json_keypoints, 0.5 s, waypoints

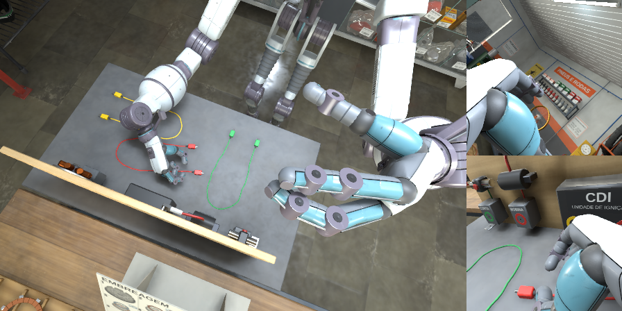R 755 -105 42, -27 66 -70, 93 37 -1, 14, tips 24 34 133, 26 82 135, 8 55 93. L 790 142 706, 9 -99 6, -95 -10 -30, 119, tips 21 13 152, 30 -130 154, 6 -130 154. Camera 933 110 935, -33 -9 -94, -48 87 8
{"right": {"points": [787.1, -184.1, 126.7, 739.0, -111.3, 42.5, 770.8, -98.7, 42.3], "thumb": [24.1, 33.9, 133.4], "index": [25.7, 82.5, 135.4], "middle": [8.1, 54.8, 93.1]}, "left": {"points": [779.5, 261.6, 699.2, 724.1, 135.2, 685.3, 856.1, 149.2, 726.8], "thumb": [21.4, 13.5, 151.9], "index": [29.9, -129.6, 153.6], "middle": [5.8, -130.1, 154.5]}}

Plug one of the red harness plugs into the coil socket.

{"right": {"points": [784.5, -177.5, 119.2, 737.1, -106.8, 32.9, 769.1, -94.0, 32.6], "thumb": [24.0, 33.8, 133.3], "index": [25.6, 82.1, 134.9], "middle": [8.1, 54.8, 93.2]}, "left": {"points": [778.9, 261.3, 699.8, 723.4, 134.9, 685.9, 855.4, 148.9, 727.4]}}
